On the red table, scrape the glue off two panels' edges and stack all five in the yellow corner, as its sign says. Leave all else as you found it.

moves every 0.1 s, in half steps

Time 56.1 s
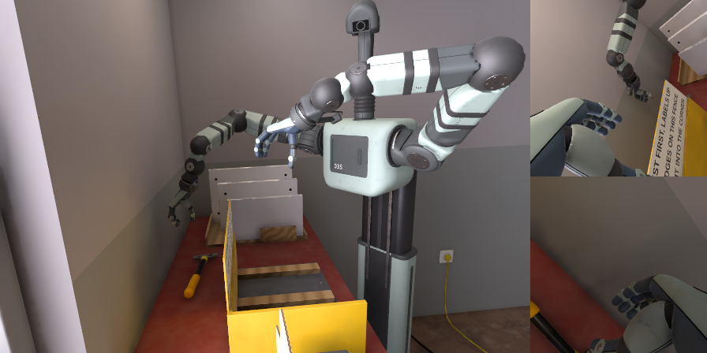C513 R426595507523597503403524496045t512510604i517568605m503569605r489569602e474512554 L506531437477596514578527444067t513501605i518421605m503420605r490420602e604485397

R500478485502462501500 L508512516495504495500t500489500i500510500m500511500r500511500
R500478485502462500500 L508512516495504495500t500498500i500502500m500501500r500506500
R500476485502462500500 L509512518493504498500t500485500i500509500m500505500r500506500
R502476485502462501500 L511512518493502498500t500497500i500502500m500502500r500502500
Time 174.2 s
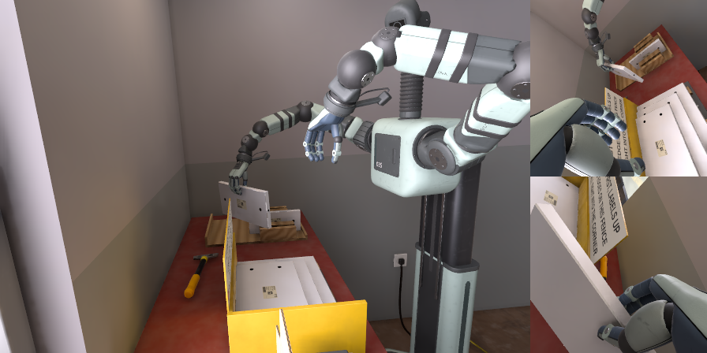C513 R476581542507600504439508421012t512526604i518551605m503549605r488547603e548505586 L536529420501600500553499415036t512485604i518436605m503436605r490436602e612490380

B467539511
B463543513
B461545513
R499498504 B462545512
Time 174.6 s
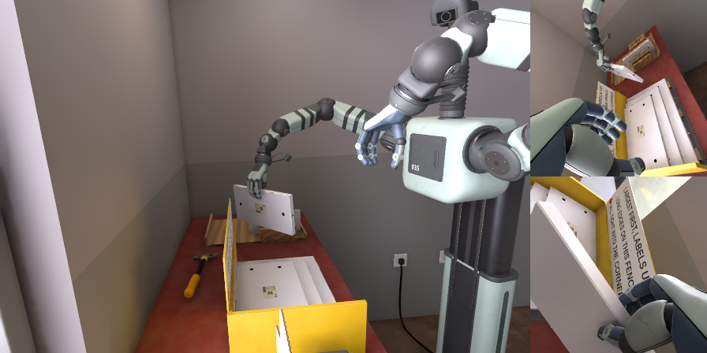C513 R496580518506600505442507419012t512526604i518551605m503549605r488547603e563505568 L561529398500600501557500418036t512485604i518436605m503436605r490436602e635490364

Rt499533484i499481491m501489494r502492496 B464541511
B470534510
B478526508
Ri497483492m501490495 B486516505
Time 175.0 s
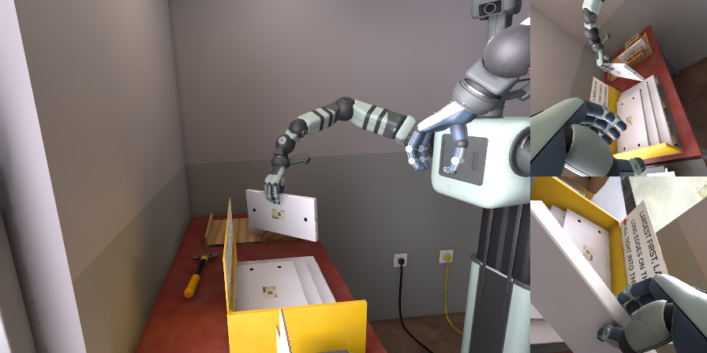C513 R510579503505600505444508417012t512524605i520549605m503549605r489548603e577505553 L578529385500600501559501419036t512485604i518436605m503436605r490436602e655490352

B494506502
hold
hold
hold
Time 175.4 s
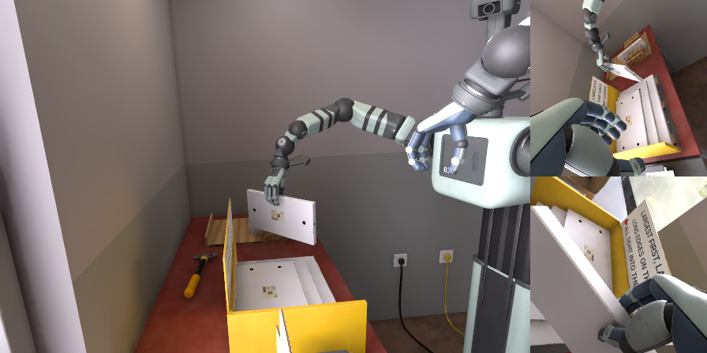C513 R509581504506600505444508417012t511525604i516550604m504549605r489547602e578505552 L577530386501600500559500419036t512485604i518436605m503436605r490436602e657489351

hold
Rt502534483i501482492r501493497
hold
hold
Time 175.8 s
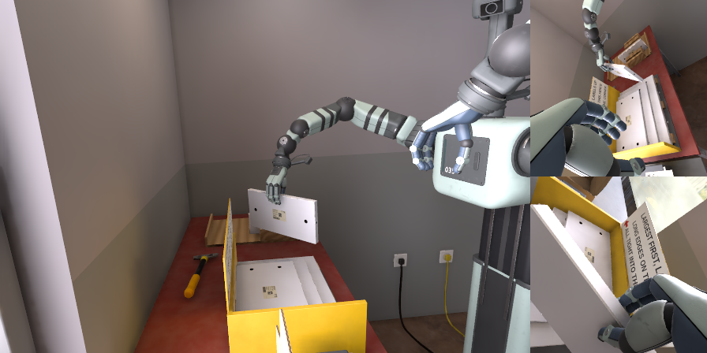C513 R510580503506600505444507417012t511525604i517550604m504549605r489547602e578505552 L579529385500600500559500419036t512485604i518436605m503436605r490436602e657490351

hold
hold
R494496470498512500500
R488494437498522500500
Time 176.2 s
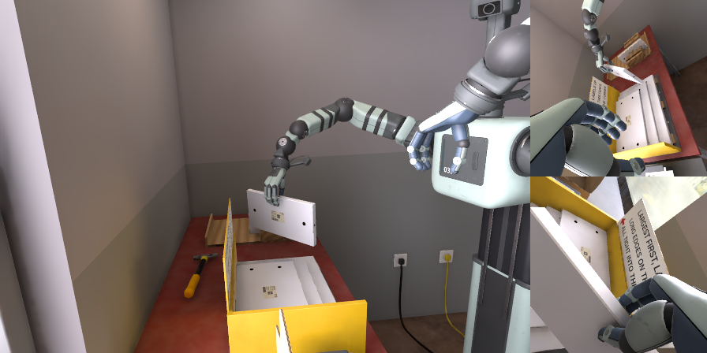C513 R509580499506600504439507421012t511525604i517550605m504549605r489547602e578505551 L578529385500600500559500419036t512485604i518436605m503436605r490436602e657490351

R482494412499530502500
R477496401499534502500
R474496397499536502500
R475498401497536503500
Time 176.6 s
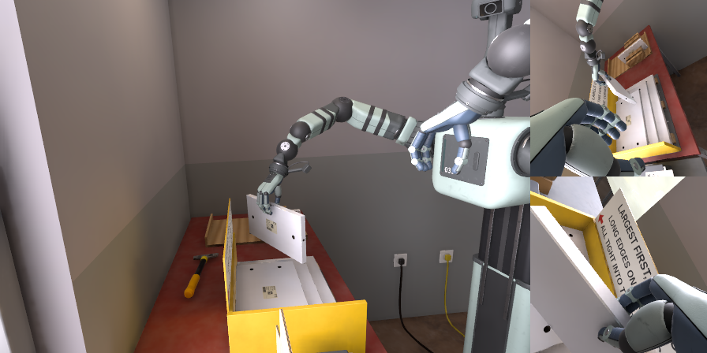C513 R502581477505600502421505439012t511525604i517550605m504549605r489547602e571505536 L578529385500600500559500419036t512485604i518436605m503436605r490436602e657490351

R477498401497536503500
R477500403496536501500
R477502401496538501500
R477504403499538502500t503534483
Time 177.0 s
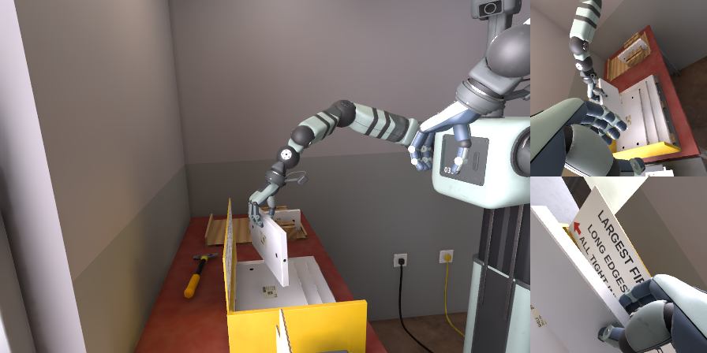C513 R496582456504600498407503462012t511525604i517550605m504549605r489547602e567508514 L578529385500600500559500419036t512485604i518436605m503436605r490436602e657490351

R477512409499534502500
R479522419497530503500
R490540451499520502500
R498552484
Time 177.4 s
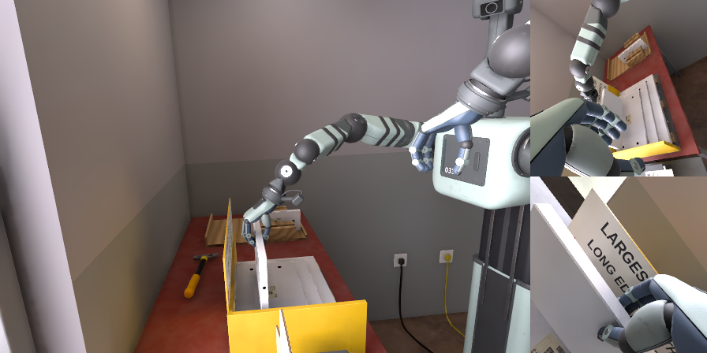C513 R492590440502600497402502480012t512525604i517550605m504549605r489547602e568518490 L578530384500600501559500419036t512485604i518436605m503436605r490436602e657490351

R500544506498502500500
R502528510
R504520507
R507520502500500502500
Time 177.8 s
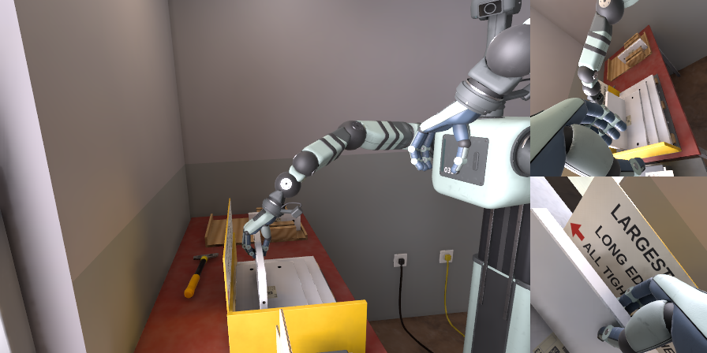C513 R492596441502600496402501480012t511525604i517550605m504549605r489547602e567524489 L578529385500600500559500419036t512485604i518436605m503436605r490436602e657490351

R519514503501500512500e492502527
R536514505499500521500
R548516508499500527500
R554518511498500532500
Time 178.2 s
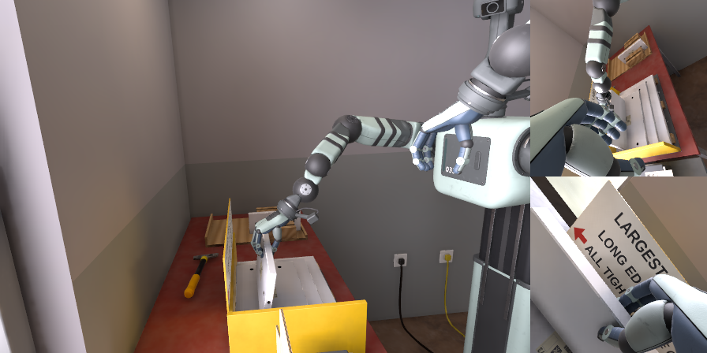C513 R499596441484599495403483481012t512525604i517550605m504549604r489547602e565520497 L579529385500600500559500419036t512485604i518436605m503436605r490436602e657490351

R556524510496500534500
R554528511496500534500t504535483
R554534511498500533500
R551540512498500533500
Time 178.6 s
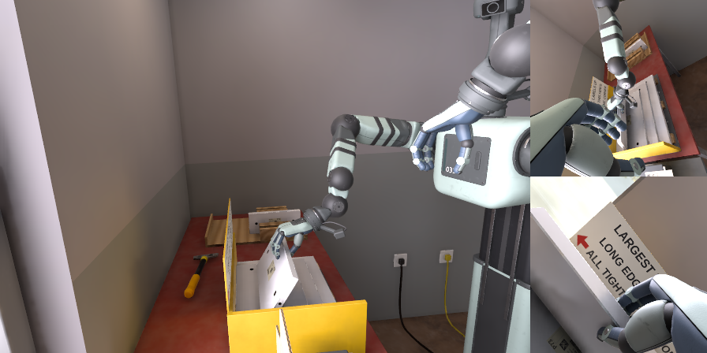C513 R509600442458590492412457481012t512524605i517549604m504548604r489546602e565519501 L579529385500600500559500419036t512485604i518436605m503436605r490436602e657490351

R548546510498500533500
R546550511498500533500t502528489i500487495m500493497r501496498
R544558511498500532500t500510497i500495498m500497499r500499500
R542562510500500531500t499500500i500501500m500499500r500501500
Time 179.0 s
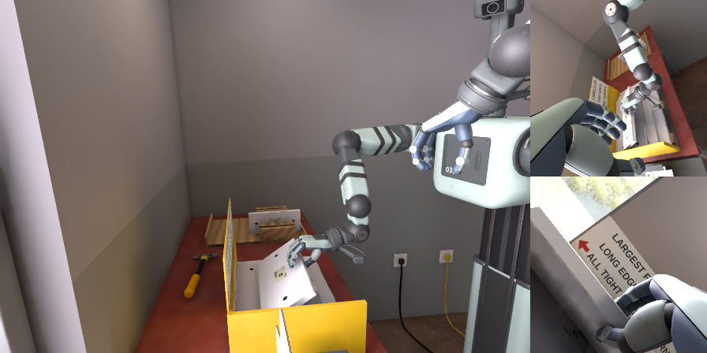C513 R518609443435575490427434482015t513522605i517551604m504550605r489547602e565532496 L579529385500600500559500419036t512485604i518436605m503436605r490436602e657489351

R537566509500500531500t499500500m500499500
R535566508499500529500t499501500m500499500
R526560506500500523500t500503499i500499500m500499499r500500499
R520550505500500516500t500504499i500501500m500500499r500502500
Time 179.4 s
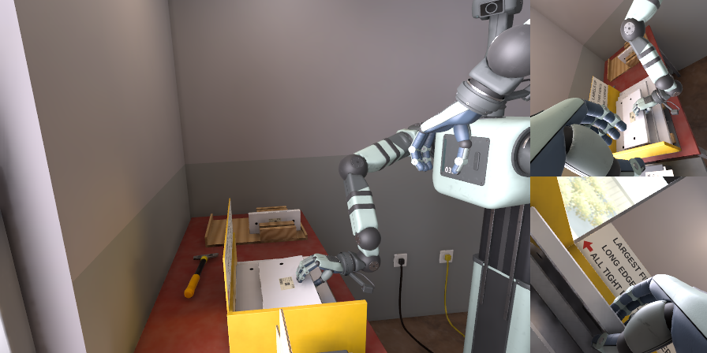C513 R524622443421560490442420482026t513515605i517553605m504553606r489549602e569550489 L578529385500600500559500419036t512485604i518436605m503436605r490436602e657489351

R517530504499500511500t500503499i500506500m500504499r500505499
R519514503i500510500m500508499r500512500
R531508507t500502499i501509500m500507499r500511499
R539504509t500500499i501507500m500505499r501509500
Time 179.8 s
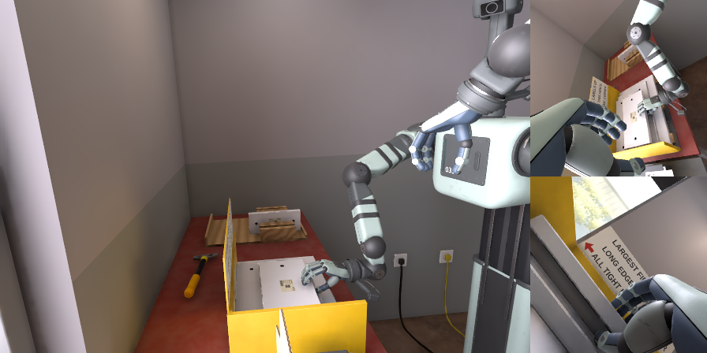C513 R529625444419557489445418483030t513519604i517564605m504562605r489561601e572556488 L578529385500600500559500419036t512485604i518436605m503436605r490436602e657489351

R545500507t500499500i501501500m500502500r500503500
R545498505i500497500m500499501r500500501
R530498505i500496500r500498501
Ri500497500
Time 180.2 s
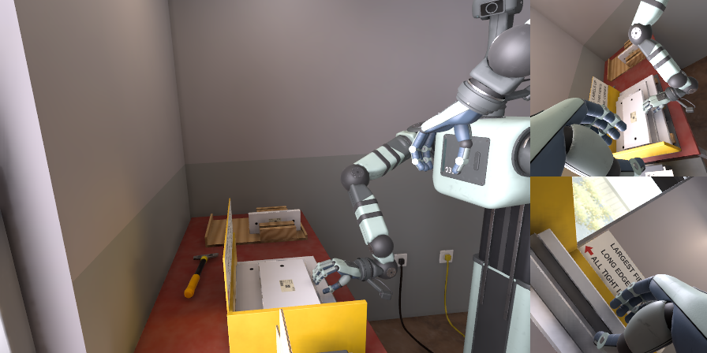C513 R536624445419557489445418483031t513518604i518562605m504562605r489562602e571559492 L578529385500600500559500419036t512485604i518436605m503436605r490436602e657490351

Rr500499500
Ri500499500
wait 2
R501500504
hold
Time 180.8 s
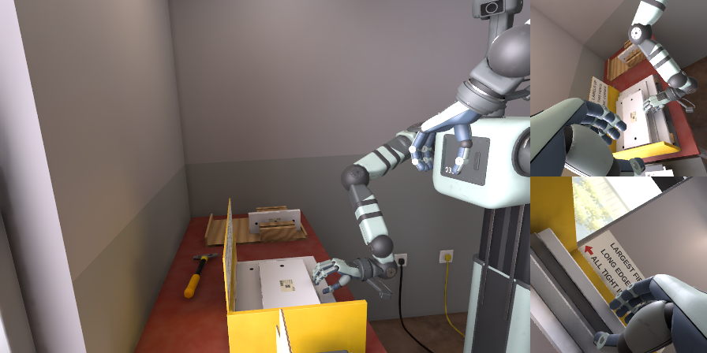C513 R536625445419557489445418483030t513518604i518561605m504561605r489561602e571559492 L578529385500600500559500419036t512485604i518436605m503436605r490436602e657490351

hold
hold
R502496500501502489500t500503500i500497500m500496500r500496500
R502494500500504477500t500504500i500495500m500495500r500495500
R500490498500506469500m500495500r500495500
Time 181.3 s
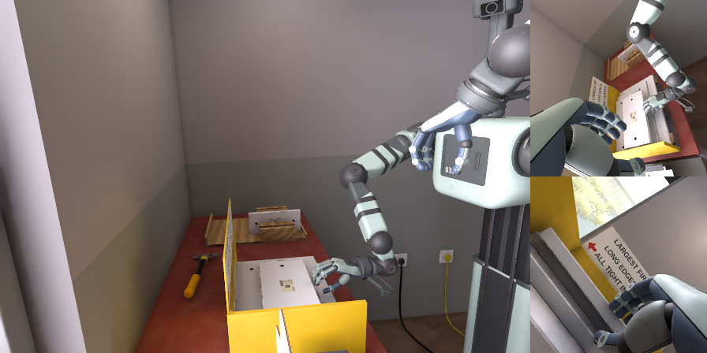C513 R536624444424564491438423483026t513520604i518558605m504558605r489558602e570557494 L578529385500600500559500419036t512485604i518436605m503436605r490436602e657489351

R499490496499506465500t500504500i500495500m500495500r500495500
R501490496499506463500t500503500i500495500m500495500r500495500
R501490496501506465500t500503500i500495500m500495500r500495500
R501490496501506465500t500503500i500495500m500495500r500495500
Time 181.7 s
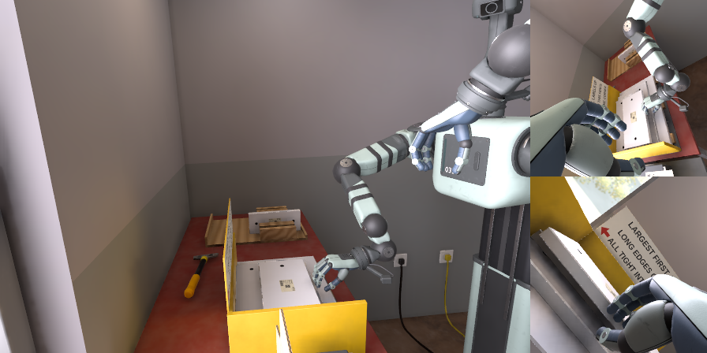C513 R536623443443582495419443487016t513523604i518552605m504552605r489552602e567555503 L578529385500600500559500419036t512485604i518436605m503436605r490436602e657490351

R499490496499506463500t500504500i500495500m500495500r500495500
R487490497500506467500t500504500i500495500m500495500r500495500
R470492497501506471500t500504500i500495500m500494500r500494500
R447496495500504477500t500504500i500495500m500494500r500495500
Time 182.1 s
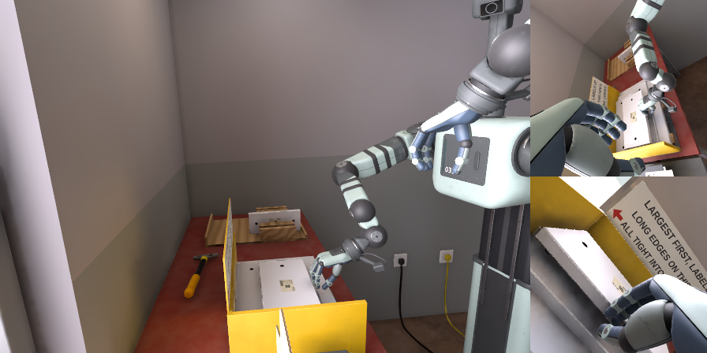C513 R534622442465594497407465491005t513528604i518546606m504545605r489546602e568559509 L578529385500600500559500419036t512485604i518436605m503436605r490436602e657490351

R428500494500500485500t500504500i500495500
R424502495500500492500t500504500
R431502495500500494500t500504500e494478485
R444502498t500505500
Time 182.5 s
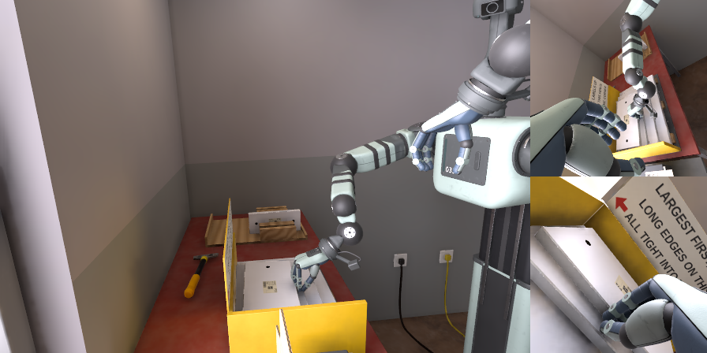C513 R519622440473596498404473491000t513532605i518542606m504539604r489542602e566552506 L578529384500600500559500419036t512485604i518436605m503436605r490436602e657489351

R457502501t499505500
R475502500t500509497i499495498m500501500
R493502504498500500500t500505498i500498499m499504502
R516498513t500505498
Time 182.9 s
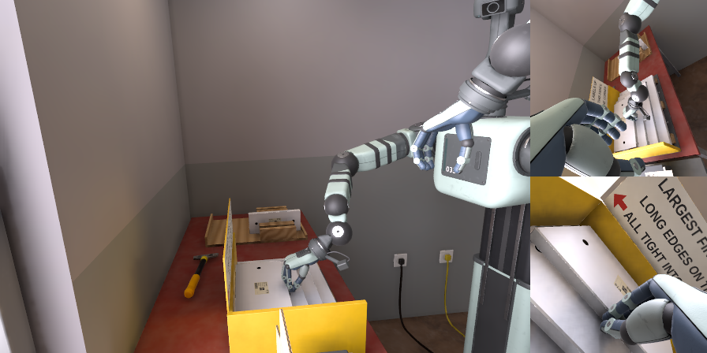C513 R514622440474597498404474491000t513533605i517541605m504536602r490540601e566551505 L579529385500600500559500419036t512485604i518436605m503436605r490436602e657489351

R537494530t500506498i500498499
R532494560
R515492589
R502494603e499478591
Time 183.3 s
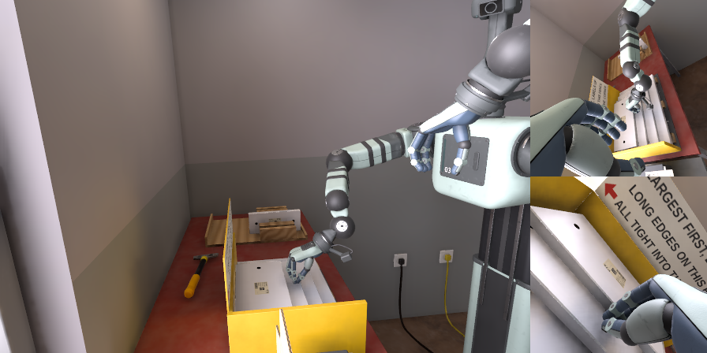C513 R518622452474597498404474491000t512534604i518542605m503541605r489542602e564549517 L578530384500600500559500419036t512485604i518436605m503436605r490436602e657489351

R496496604e504474590
R492500605e512472586
R489500604
R482500600
